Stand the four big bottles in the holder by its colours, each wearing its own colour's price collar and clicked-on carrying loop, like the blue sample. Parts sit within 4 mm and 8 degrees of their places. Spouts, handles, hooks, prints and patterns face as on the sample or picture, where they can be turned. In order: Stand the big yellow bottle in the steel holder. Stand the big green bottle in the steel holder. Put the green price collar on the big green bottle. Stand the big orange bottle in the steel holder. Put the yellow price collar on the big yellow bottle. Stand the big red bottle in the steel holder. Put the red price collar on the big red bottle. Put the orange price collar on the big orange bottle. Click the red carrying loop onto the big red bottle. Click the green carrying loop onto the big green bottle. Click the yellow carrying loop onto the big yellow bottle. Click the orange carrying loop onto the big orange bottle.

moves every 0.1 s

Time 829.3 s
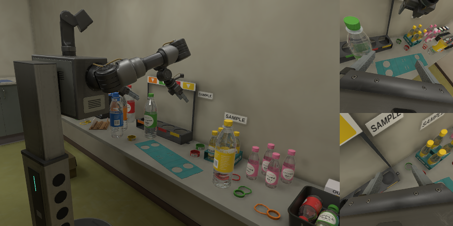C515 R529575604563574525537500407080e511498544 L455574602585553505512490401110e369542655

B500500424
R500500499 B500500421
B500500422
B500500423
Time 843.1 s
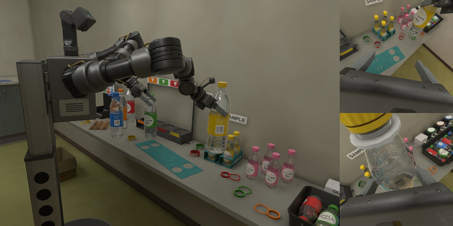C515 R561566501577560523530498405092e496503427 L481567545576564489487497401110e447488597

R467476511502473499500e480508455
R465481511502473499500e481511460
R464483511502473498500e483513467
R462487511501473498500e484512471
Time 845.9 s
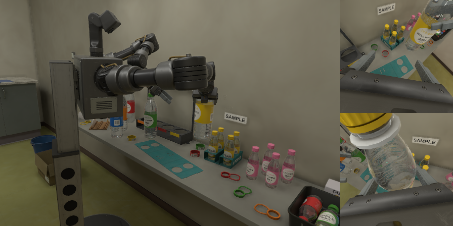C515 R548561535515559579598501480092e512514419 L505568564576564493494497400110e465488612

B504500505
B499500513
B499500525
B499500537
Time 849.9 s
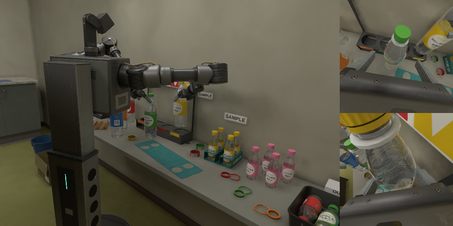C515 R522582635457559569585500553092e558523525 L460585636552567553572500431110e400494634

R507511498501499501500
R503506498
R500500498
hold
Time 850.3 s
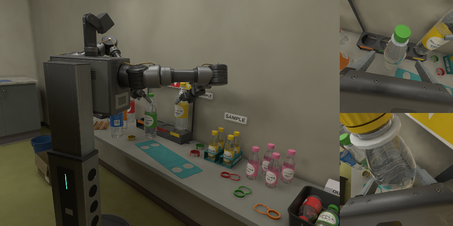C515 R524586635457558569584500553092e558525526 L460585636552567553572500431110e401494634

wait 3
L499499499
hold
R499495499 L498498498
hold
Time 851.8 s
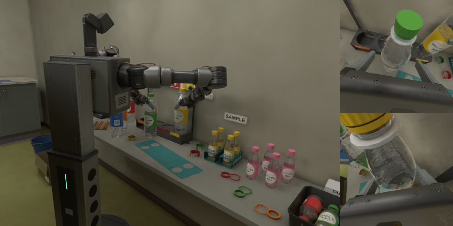C515 R523595635457558569585500553092e558528528 L465596640551567553572500431110e401508640

R499533497 L509528512e492540515
R499524497 L508524510e495534511
R499512498 L505517507
R499504498 L503511504
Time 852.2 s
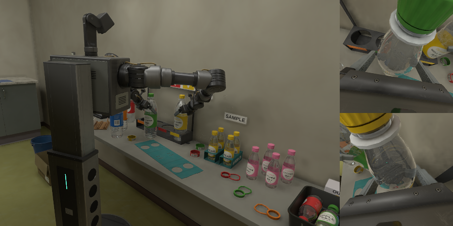C515 R523607635457559568585500553092e558533532 L469607645551567554572500431110e399521644

hold
L499501499
hold
R498500499500500500515 L499499500501500500469
hold
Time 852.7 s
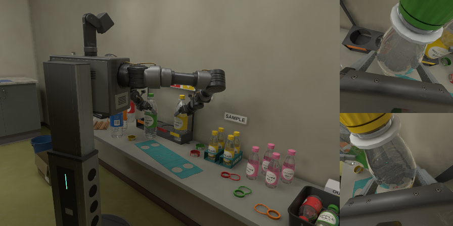C515 R523607635457559569585500553092e558533532 L469608645552567554572500431110e399522644

hold
hold
L500500500
hold
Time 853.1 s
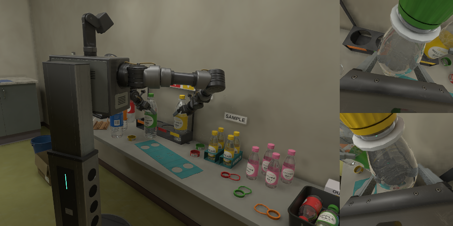C515 R523607635457558569585500553107e558533532 L469608645552566554572500431092e399522644

hold
hold
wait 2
R501501500
R501501501
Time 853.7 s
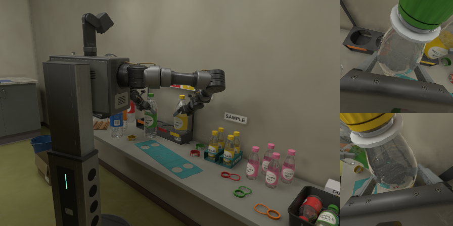C515 R523607634457559569585500553107e558533532 L469608645552566554572500431092e399522644

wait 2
R500500500
hold
R500499499 L500499500
R503491495 L500495500
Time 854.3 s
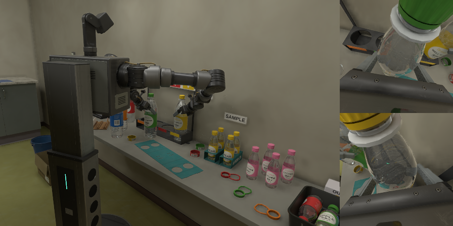C515 R523608634457559568585500553107e558533532 L469608645552566554572500431092e399522644

R507481489499500499500 L500489500
R512475481496497497500 L500480500
R516476475493493494485 L500470499501501499500
R518489470490490492500 L499461498501503498500
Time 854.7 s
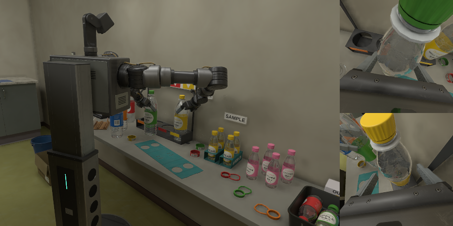C515 R529599627456565562581499558100e558529525 L469601645551568553571501430092e398518644

R520504469488488490473 L499456501501504499500
R522517469487486489500 L500452507501505499500
R523523471488485488500 L502450514502506499500e475467506
R524528472488485487500e499499515 L504456525501506498500e469476510
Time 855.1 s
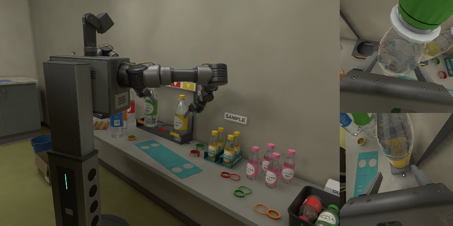C515 R537606615457580542569500572080e558525526 L470583648555568549566501425092e391506647

R523530475489486487500e498504518 L505466536501506498500e467487513
R522534478490486487500e498505522 L508482544501506498500e470502515
R521536482491485486500 L511494547502506498500e479511513
R522539485492485486500 L511505544501506498500e487517511
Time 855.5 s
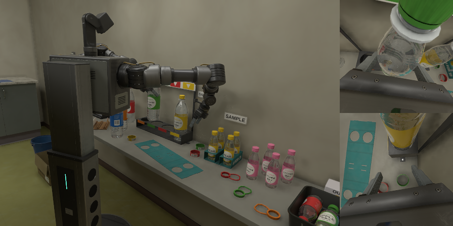C515 R545619606465591523554500584080e557526534 L474579665559568544560500420092e380505652

R522540487493484486500 L510507538501505498500e492516508
R521541489494484486500e494515528 L508508528501504499500
R520542490494484486500 L506506520
R517537492496486488500 L503505511501501499500
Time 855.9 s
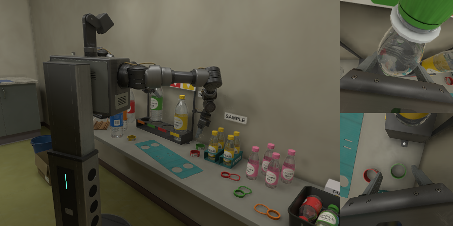C515 R554636602479597507534500594080e555531545 L478584676561568541556500417092e378511654

R513531494497489490500 L502503505
R508523496499492493500 L500501500
R504516497500495495500
R502508498
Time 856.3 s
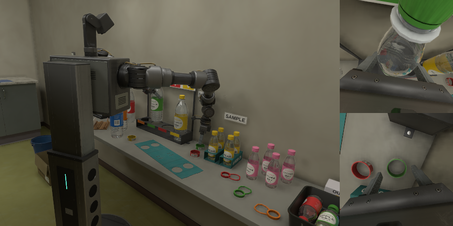C515 R557645601487599504524500597080e554535551 L479585677561567541556500417092e379513655

R500502498500499499500
L499496499501501498500
hold
L498496499
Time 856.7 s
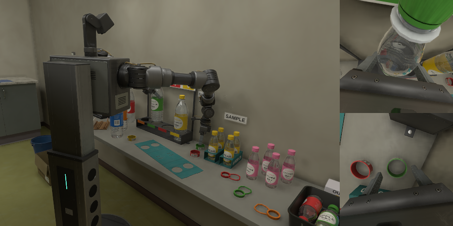C515 R557645601487599503524500597080e554536552 L479585677562567541555500416092e378513655

hold
hold
hold
L500495498
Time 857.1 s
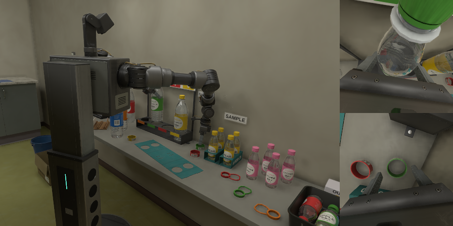C515 R557645601487599503524500597080e554536552 L479585677562567541555500416092e378513655

R499498499
hold
hold
hold
R499505499 L498501498
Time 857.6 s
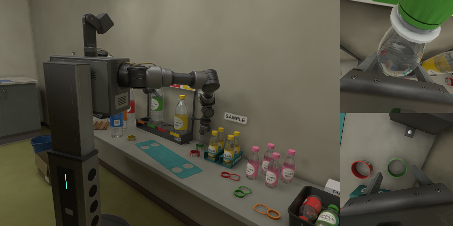C515 R557645601487599503524500597080e554535551 L479585677562567541555500416092e378513655

R499510499 L498506498501499499500
R498513499 L498513498
R499512500 L499518499
R499512499 L498529499
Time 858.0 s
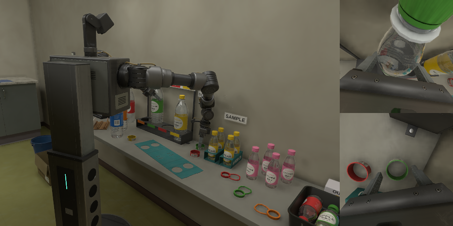C515 R557649601487599503524500597080e553538553 L479591677562566542555500417092e379517655

R499510499 L498536499
R499508499 L498534497
R499505500 L498525498
R499504500 L499513498e504507500
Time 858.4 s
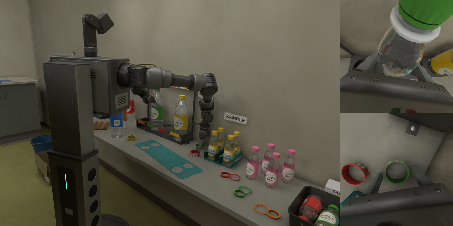C515 R557653601487599503524500597080e552541554 L479605677562566542556500417092e380528656

R499504499 L498506498e502502500
Le500498500
hold
hold
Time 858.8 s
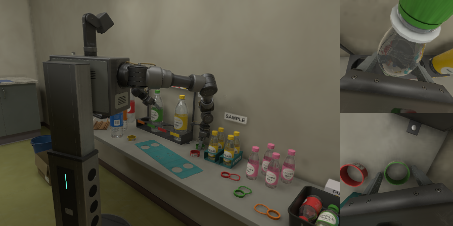C515 R556654601487599503524500597080e552542555 L479607677562566542556500417092e381528656

R500500499500500500480 L499501499500500501515
hold
hold
R499499500 L499501499
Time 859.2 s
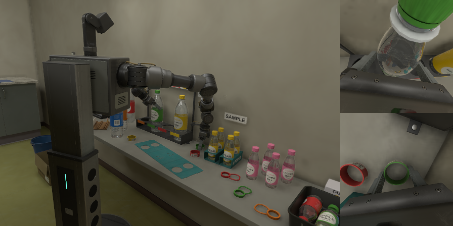C515 R556655600487599503524500597062e552542555 L479607677562566542556501417107e381528655

hold
hold
hold
hold
hold
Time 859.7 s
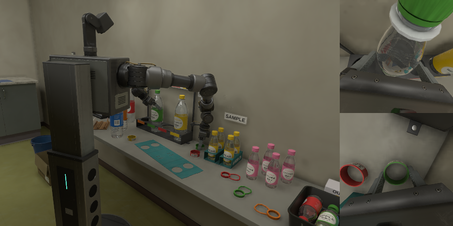C515 R556654601487599503524500597062e552542555 L479607677562567542556501417107e381528655

hold
R500500501 L499501501
L499502502
R500500501
hold
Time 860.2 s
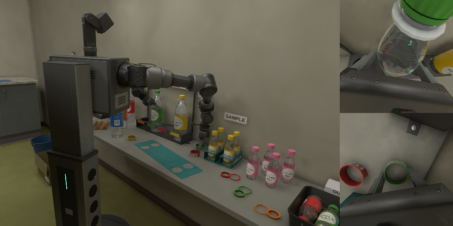C515 R556655601487599503524500597062e552542555 L479608677562567542556501417107e381529655

hold
R500486500500505500500 L495489496
R500471500500511500500 L490479492
R499453501500520500500 L483466489500501500500
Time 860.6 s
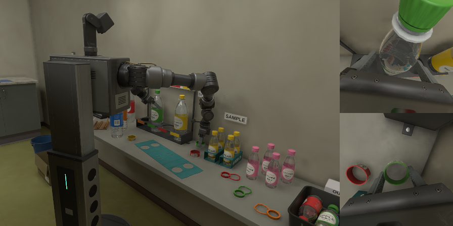C515 R557648601487599505533500594062e553539553 L476603675562567542555501417107e379525656

R495443500500526500500 L477460488499503500503
R490435502500530500500 L470457492499506501500
R484432503500533500500 L463458498499508502500
R477434504499534500500 L457463506499509502500
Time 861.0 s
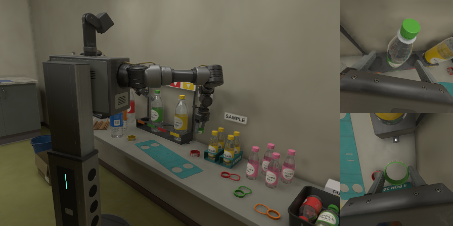C515 R552622602490599510569499573062e556528541 L464586674564568536549501413110e366513659

R470436505499534500500e501473488 L453468512499509501500
R462440506499534500500e498474497 L451473517499509501500e441482501
R457444507500534500500e496474505 L450477519499509501500e441484497
R452449507500534501500e492469514 L449482516499509500500
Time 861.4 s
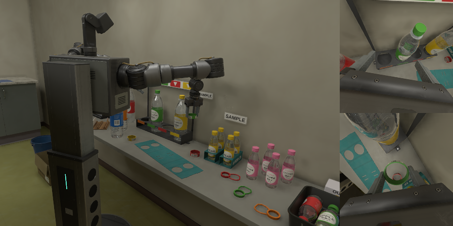C515 R538599605496599514594499534062e556518538 L445576681567569528538501407110e343505661

R449453507499533501500e488463522 L447487513499509500500
R445457507499533501500e481456530 L445491508500508500500
R442460508499534500500e474450536 L442497503500508500500
R441462510499534500500e467448540 L442503497500509499500
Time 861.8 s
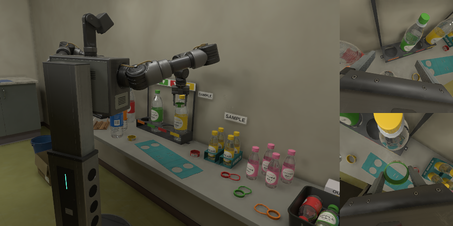C515 R517582609502599514599499489062e550501549 L423573684570569520527500404110e320504658

R441463513499534501500e461453543 L443506493500509499500
R443465518500534501500e454455543 L445512490500509499500
R444467524500535501500e447455542 L448514488500508499500
R448470533500535500500e442462543 L456518489500507499500
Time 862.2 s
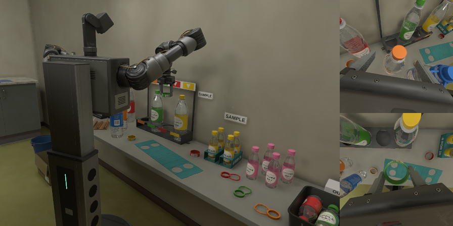C515 R495569618508599511584500445062e533483566 L402578681573568512515500401110e298509651

R453473541500534500500e442475543 L466518492500506499500
R461480551500534501500e442484542 L480517495
R471488559500534501500e440490540 L491513498
R484495566500534500500e441501541 L499508499
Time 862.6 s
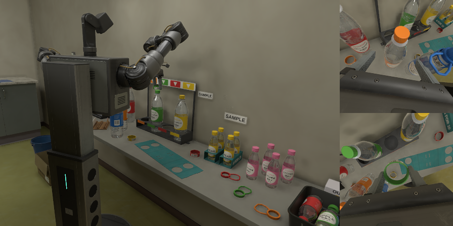C515 R481561639512599506550499413062e510475584 L394584680574567508511500401110e290514647

R492500567501533500500e444514542
R496505568501533500500e442523542
R498509565500532500500e433528540
R499510557501528499500e432534537
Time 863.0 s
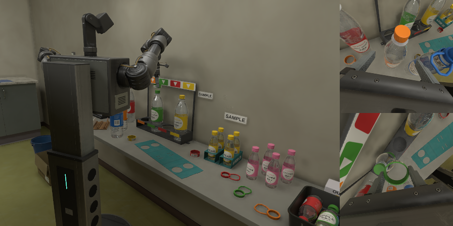C515 R480564665513599500508499400062e486482602 L394584680574567508511500401110e290515648

R499511548501523499500e438541530
R500511531501515499500e458536520
R501511518501508499500e475529513 L501499499500501499500
R503508507 L501499499
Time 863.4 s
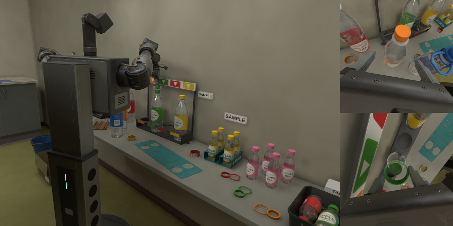C515 R480568677514599498489499401062e468496612 L394584680574567508510500401110e290515647

R503504502501501500500 L501499499500500500500
hold
hold
hold
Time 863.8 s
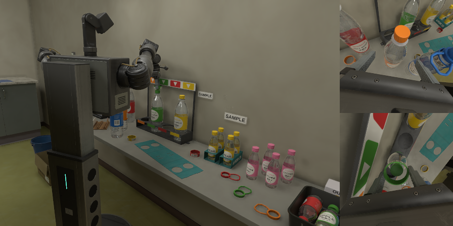C515 R480568677514599499488500401062e468497612 L394584680574567508511500401110e290515647

R500511500 L506510501
R500523500 L513522502
R501535501 L520535504
R502538502 L524541505
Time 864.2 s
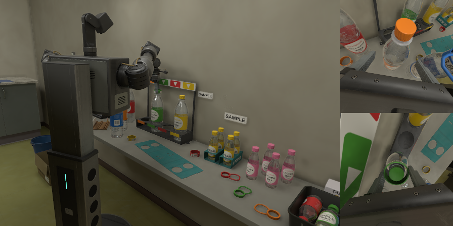C515 R480578677514599498488500401062e470501613 L400593680574567508511500401110e295519651

R500532501 L525542504
R500520500 L522536503
R499508499 L515525501
R500503499 L509516500
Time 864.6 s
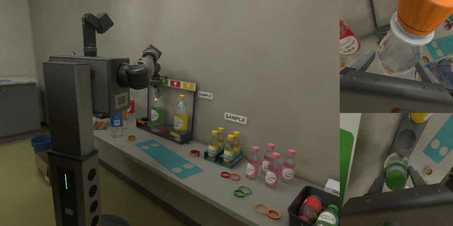C515 R480585677514599498488500401062e472506615 L408606681574567508511500401110e304527657

L505508501500500500500
hold
hold
R500501500500500500518 L499500500500500500469
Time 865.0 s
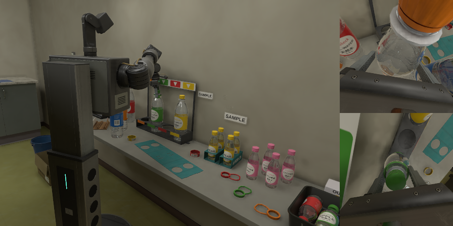C515 R480585677514599498488500401062e472506615 L408608681574567508510500401110e306529657

hold
L500500500
hold
hold
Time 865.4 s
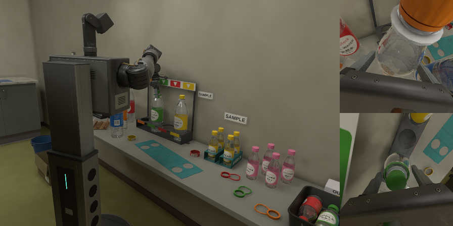C515 R480585677514599498488500401080e472506615 L408608681574567508510500401105e306529657

hold
hold
hold
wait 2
R501487500 L500494500e501493500
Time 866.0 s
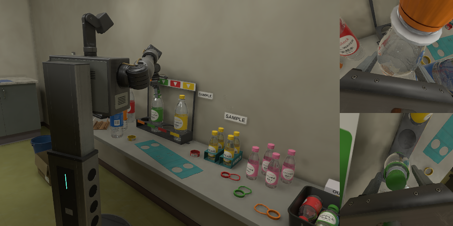C515 R480585677514599498488500401080e472506615 L408608681574567508510500401093e306529657

R500473499500498499500 L501487501
R494459491500492496500 L503476503
R487457478500485493500 L507467506
R479470464500479491500 L510460511501499498500
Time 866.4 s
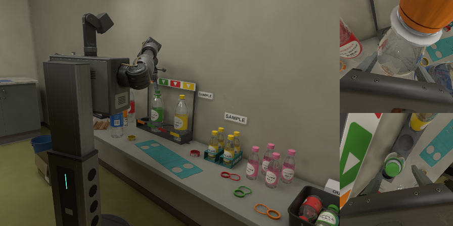C515 R477570673520598501502500400080e472494611 L410600683573568507510499401093e307524657

R472490455501476490500 L515459515501497499500
R469511453502474490500 L522459522501495499500
R468525454503473490500 L529460527501494499500
R469537457504472491500 L538464527501493499500e535482509
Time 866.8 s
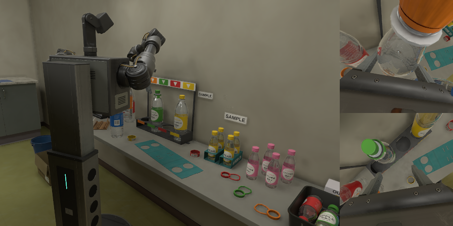C515 R464575656532594513537500407080e477483604 L419585692572568512517499401093e313516659

R469543460504472492500 L546471523501493499500e543485510
R470548463504472494500e489521512 L554483516501493498500e551493511
R472552466503472495500 L557492511501493498500
R474554469503472496500 L553500507501494499500
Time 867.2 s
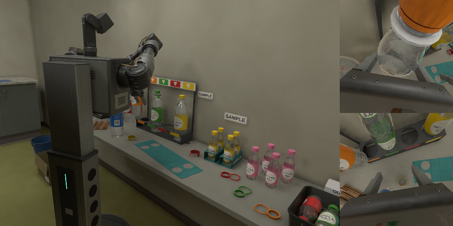C515 R452595643532590530569500428080e473489608 L441581698571567519526499403093e333513662

R474556471504472497500 L547503505501494500500
R475557474504472498500e485554519 L536505503500495499500
R476559476503472499500e492565518 L527505501500496499500
R480561479502472499500e504574515 L516505501
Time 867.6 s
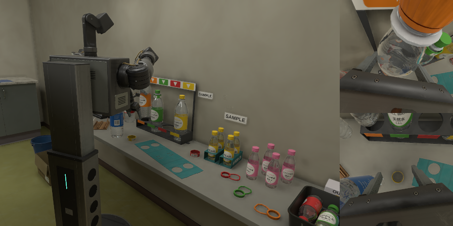C515 R443615634522588543589500455080e467509616 L454583699570568523532499405093e349516663

R482563482502471500500e518580509 L510504500
R487557488502476500500e528576503 L503502500501499499500
R492549493501481500500e535568495
R497535496501488500500e533549494 L499497498
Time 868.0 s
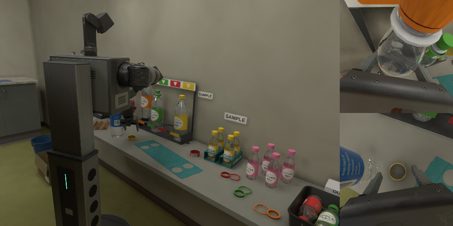C515 R437640629506587549599500489080e475538617 L457586699570567524533500406093e352517663

R500523498500493500500e525534492
R500511500e513517495
Re506507498
hold
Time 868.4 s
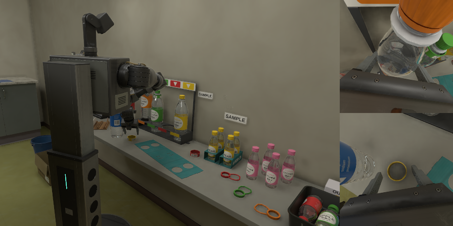C515 R437644629504587549600500493080e481547615 L457586699570567524533500406093e352517663

hold
hold
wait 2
R500499498 L499495498
hold
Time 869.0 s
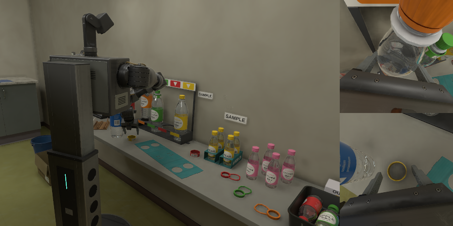C515 R437644629504587549600500493080e482547615 L457585699570567524533500406093e352517663

L500495498
hold
hold
hold
R499505500 L498501498501500498500
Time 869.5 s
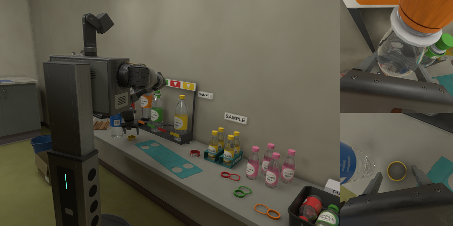C515 R437644629504587549600500493080e482547615 L457585699570567524533500406093e352517663

R499510501 L498506498
R499513501 L498513498
R499512502 L499518499
R500512501 L499529498
